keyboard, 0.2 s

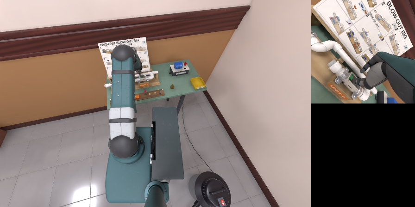R -143 740 786, 17 98 9, -26 -4 97, 9, tips 15 29 124, 15 65 125, 6 43 73. Base. Head -90 58. Camera 912, 0 85 53, 100 0 0

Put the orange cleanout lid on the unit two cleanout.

> r2 x1
